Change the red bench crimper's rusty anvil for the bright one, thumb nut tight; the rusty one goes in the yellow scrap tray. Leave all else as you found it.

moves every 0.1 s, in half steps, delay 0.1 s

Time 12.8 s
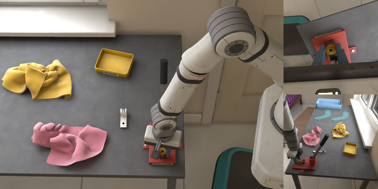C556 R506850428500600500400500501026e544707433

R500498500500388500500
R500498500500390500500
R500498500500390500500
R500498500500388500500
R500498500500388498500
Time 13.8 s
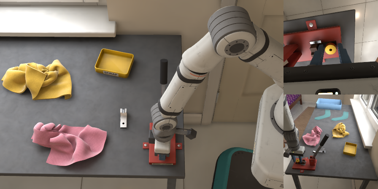C556 R506850428500600500492500400034e544707433

hold
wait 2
R500500500500546500500
R500500500500590500500
R500500500500612500500
R500498502500614500500
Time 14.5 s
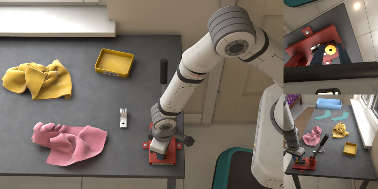C556 R506850428500600500444500417034e544707433

R500498502500616500500
R500500500500616500500
R500500498500614500500
R500500500500614500500
R500498500500614500500
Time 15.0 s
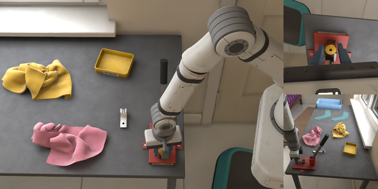C556 R506850428500600500400500505034e544707433

R500500500500614500500
R500500500500614500500
R500500500500616500500
R500500500500616500500
R500500500500614500500
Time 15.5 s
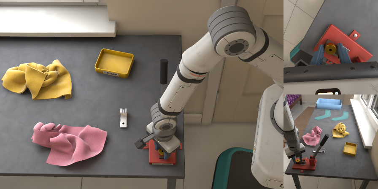C556 R506850428500600500453500588034e544707433

R500500500500614500500
R500498500500614500500
R500498500500614500500
R500500500500614500500
R500500500500616500500
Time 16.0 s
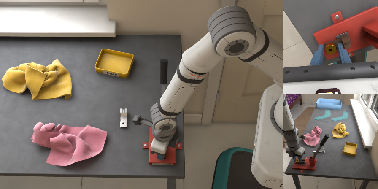C556 R506850428500600500551500586034e544707433

R500500500500616500500
R500498500500614500500
R500500500500614500500
R500500500500614500500
R502500500500614500500
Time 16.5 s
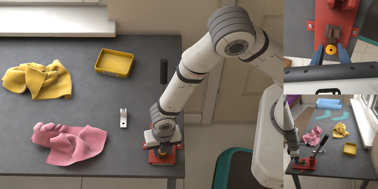C556 R506850428500600500600500500034e544707433

R500500500500614502500
R500500500500616502500
R500500500500616500500
R500498500500608500500
R500498500500568500500
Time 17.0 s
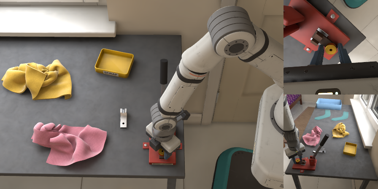C556 R506850428500600500553500415034e544707433

R500500500500526500500
hold
R500500500500500500466
hold
hold
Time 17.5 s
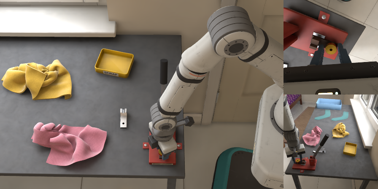C556 R506850428500600500542500409032e544707433

hold
hold
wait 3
R500500500500454500500
R500500500500408500500
R500500500500386500500
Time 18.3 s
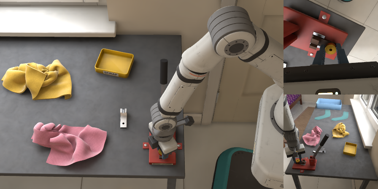C556 R506850428500600500561500421026e544707433

R500500500500386500500
R500500500500386500500
R500500500500386500500
R500498500500386500500
R500498500500384500500
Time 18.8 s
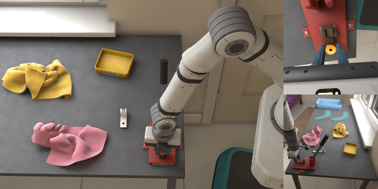C556 R506850428500600500599500510026e544707433

R500498500500384500500
R500498500500386500500
R500498500500386500500
R500498500500386500500
R500498500500384500500
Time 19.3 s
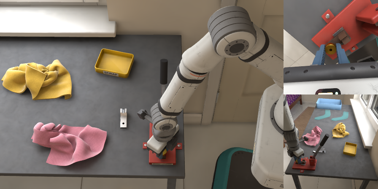C556 R506850428500600500542500591026e544707433

R500498500500384500500
R500498500500386500500
R500498500500386498500
R500498500500386498500
R500498500500384500500
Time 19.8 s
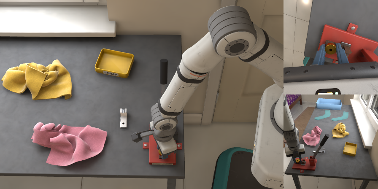C556 R506850428500600500444500583026e544707433

R500498500498384500500
R500498500498386500500
R500498500500386500500
R500498500500386500500
R500498500500386500500
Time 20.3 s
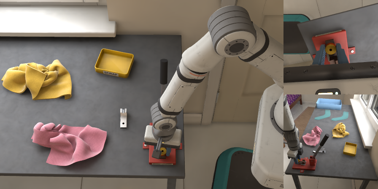C556 R506850428500600500400500495026e544707433

R500498500500384500500
R500498500500384500500
R500498500500386500500
R500498500500386500500
R500498500500392500510
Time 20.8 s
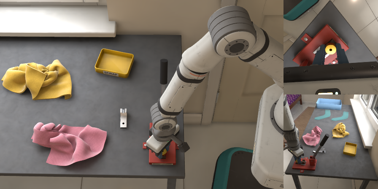C556 R506850428500600500452500412026e544707433

R500498500500430500508
hold
R500500500500496500500
hold
hold
hold
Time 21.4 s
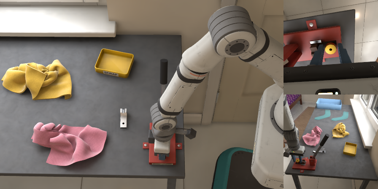C556 R506850428500600500492500400034e544707433

R502500500500546500500
R502500500500592500500
R500498500500614500500
R500498500500614500500
R500500500500614500500
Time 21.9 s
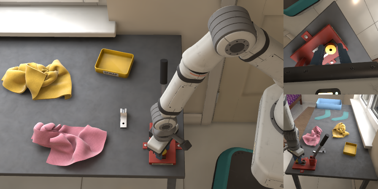C556 R506850428500600500428500431034e544707433

R500500500500614500500
R500500500500614500500
R500500500500614500500
R500500500500614500500
R500500500500616500500
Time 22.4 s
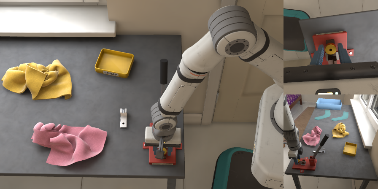C556 R506850428500600500406500535034e544707433

R500498500500616500500
R500498500500614498500
R502500500500614498500
R500500500500614500500
R500500500500614500500
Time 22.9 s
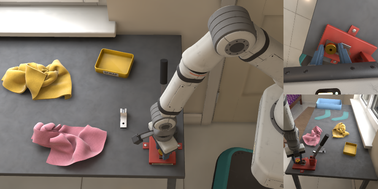C556 R506850428500600500472500596034e544707433

R500500500500614500500
R500500500500616500500
R500500500500616500500
R500498500500614500500
R500500500500614500500
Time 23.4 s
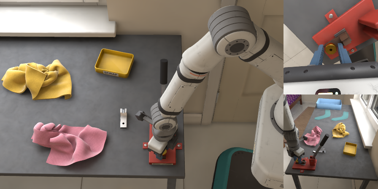C556 R506850428500600500568500573034e544707433

R500500500500614500500
R502500500500614500500
R500498500500616500500
R500498500500616500500
R500500500500614500500
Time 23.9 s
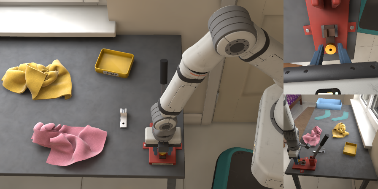C556 R506850428500600500598500479034e544707433

R500500500500614500500
R500500500500614500500
R500500500500608500500
R500500500500570500500
hold
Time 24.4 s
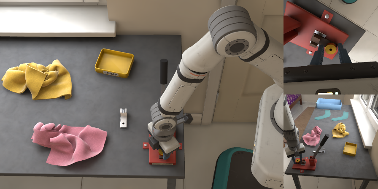C556 R506850428500600500544500410034e544707434

hold
R500500500500500500466
hold
hold
hold
hold
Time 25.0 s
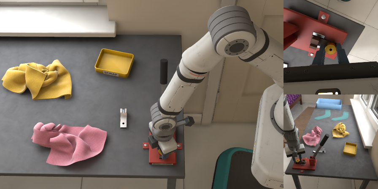C556 R506850428500600500542500409026e544707434

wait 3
R500498500500454500500
R500498500500408500500
R500498500500386500500
R500498500500386500500
R500498500500386500500
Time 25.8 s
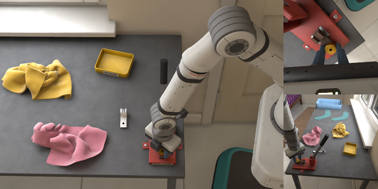C556 R506850428500600500592500460026e544707433

R500498500500386500500
R500498500500384500500
R500498500500384500500
R500498500500386500500
R500498500500386500500
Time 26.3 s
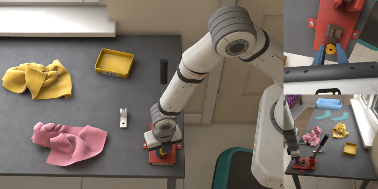C556 R506850428500600500587500550026e544707433

R500498500500386500500
R500498500500384500500
R500498500500384500500
R500498500500386500500
R500498500500386500500
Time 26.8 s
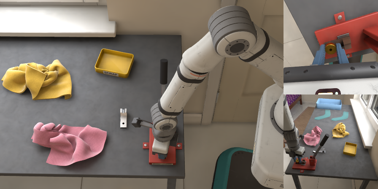C556 R506850428500600500492500600026e544707433

R500498500500386500500
R500498500500384498500
R500498500500384498500
R500498500500386500500
R500498500498386500500
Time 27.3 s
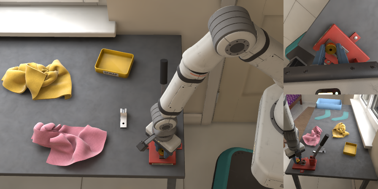C556 R506850428500600500411500545026e544707433

R500498500498386500500
R500498500500386500500
R500498500500384500500
R500498500500384500500
R500498500500386500500
